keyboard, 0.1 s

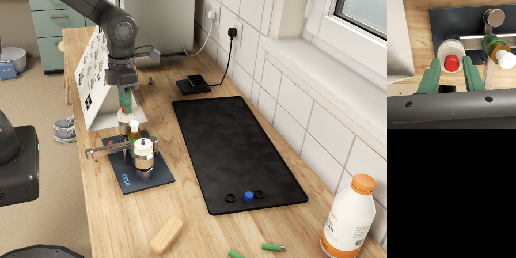R -168 534 890, 0 100 0, 43 0 -90, 32. Base. Camera 670, 2 56 83, 100 -4 0

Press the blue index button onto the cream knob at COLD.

> d4 r7 s3
